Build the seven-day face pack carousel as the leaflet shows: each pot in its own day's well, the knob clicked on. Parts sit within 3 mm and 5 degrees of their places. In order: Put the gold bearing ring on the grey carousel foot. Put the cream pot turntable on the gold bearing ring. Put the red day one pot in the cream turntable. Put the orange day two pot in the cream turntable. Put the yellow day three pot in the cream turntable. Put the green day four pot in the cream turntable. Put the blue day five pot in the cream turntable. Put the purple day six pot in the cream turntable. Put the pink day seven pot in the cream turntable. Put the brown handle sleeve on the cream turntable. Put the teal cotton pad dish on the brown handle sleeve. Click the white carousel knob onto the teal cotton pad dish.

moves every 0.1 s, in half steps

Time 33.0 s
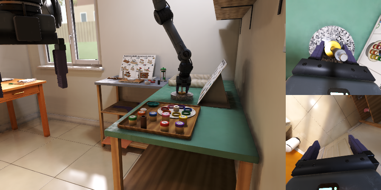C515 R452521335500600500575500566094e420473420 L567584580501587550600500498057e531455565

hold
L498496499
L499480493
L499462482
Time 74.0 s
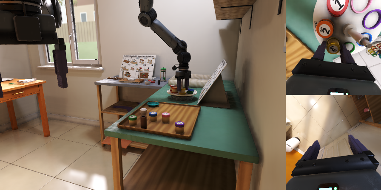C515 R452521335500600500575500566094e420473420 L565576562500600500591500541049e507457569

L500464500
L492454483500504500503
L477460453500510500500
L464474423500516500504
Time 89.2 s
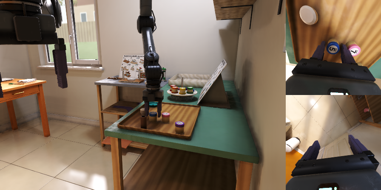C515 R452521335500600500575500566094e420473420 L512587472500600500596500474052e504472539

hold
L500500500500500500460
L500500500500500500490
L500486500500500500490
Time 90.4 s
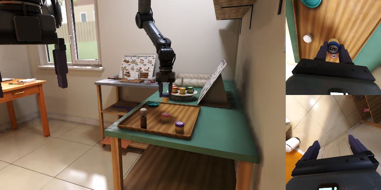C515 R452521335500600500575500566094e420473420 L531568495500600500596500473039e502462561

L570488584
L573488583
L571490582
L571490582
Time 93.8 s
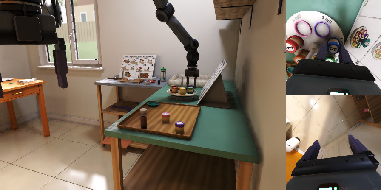C515 R452521335500600500575500566094e420473420 L584576580500600500596500473039e534451569

L500500500
hold
hold
hold
L500500500
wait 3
L500500500500500500510
hold
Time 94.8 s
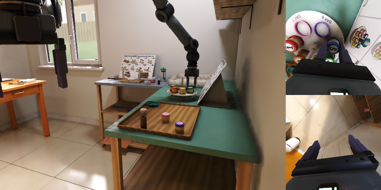C515 R452521335500600500575500566094e420473420 L584576580500600500596500473039e534451569

hold
hold
hold
L500484500
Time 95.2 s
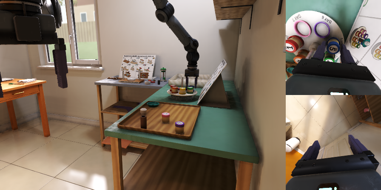C515 R452521335500600500575500566094e420473420 L584576580500600500596500473049e534451569

L498462499
L492454479
L480464441
L472480411
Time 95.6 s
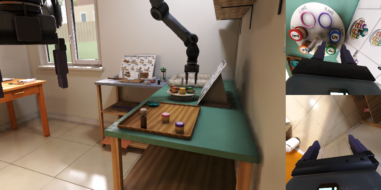C515 R452521335500600500575500566094e420473420 L581567571500600500596500473049e527447577

L467494398500500500503
L466502395
L467506393e470528478
L467508393e473532473
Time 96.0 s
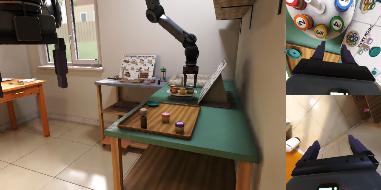C515 R452521335500600500575500566094e420473420 L574567548500600500596500473052e519451575

L467510393
L467510393
L466508395
L466508395
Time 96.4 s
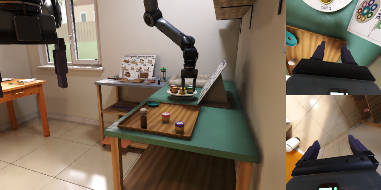C515 R452521335500600500575500566094e420473420 L567569528500600500596500473052e515458568

L468508396
L468508396
L466508395500500500503
L466508395
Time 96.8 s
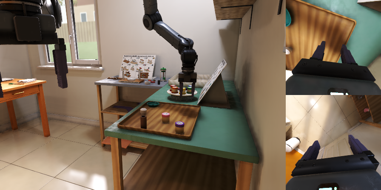C515 R452521335500600500575500566094e420473420 L559571502500600501596500473052e514464558

L466508395e492528444
L466508395
L466508395
L468508396
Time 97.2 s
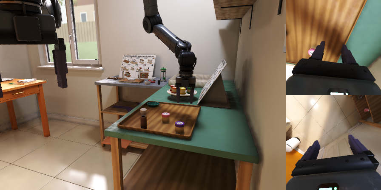C515 R452521335500600500575500566094e420473420 L552573479500600501596500473055e514470545

L468508396
L466510395
L468510396
L468510405
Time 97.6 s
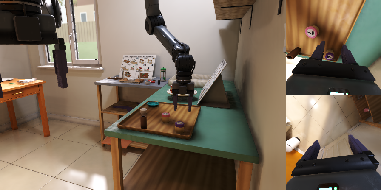C515 R452521335500600500575500566094e420473420 L545575456500600501596500473055e516473529

L472512415
L478516431
L483518444
L488518464
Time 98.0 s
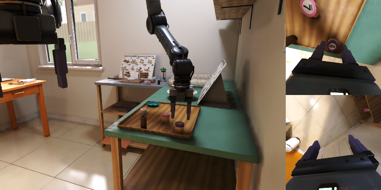C515 R452521335500600500575500566094e420473420 L541579442500600501596500473055e518474514

L494518480
L499512493
hold
hold
hold
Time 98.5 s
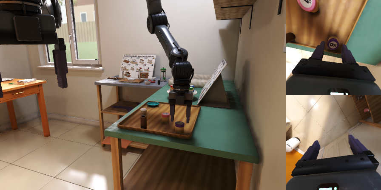C515 R452521335500600500575500566094e420473420 L540581440500600500596500473055e519474510

hold
L500502500
L499506502
L497510501
L498510499
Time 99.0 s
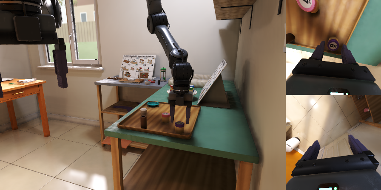C515 R452521335500600500575500566094e420473420 L540582440500600501596500473055e519473509

L501510498
L500512500
L499512502
L500510500
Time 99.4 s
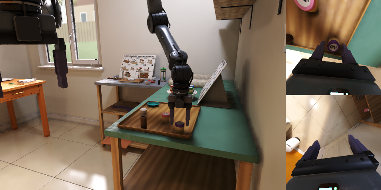C515 R452521335500600500575500566094e420473420 L539584440500600500596500473055e519473507

L503510499
L500512500
L500510500
hold
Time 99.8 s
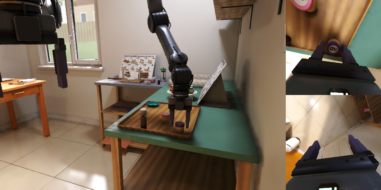C515 R452521335500600500575500566094e420473420 L540587440500600500596500473055e520473505

L500500500
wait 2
L500500500500500500460
L500500500500500500460
L500500500500500500460
hold
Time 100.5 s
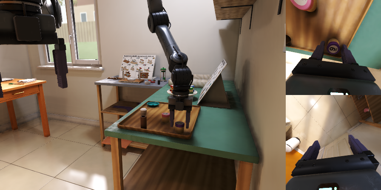C515 R452521335500600500575500566094e420473420 L540587440500600500596500473051e520473505

L500500500500500500460
L500500500500500500490
L500492500500500500490
L499470502500500500490
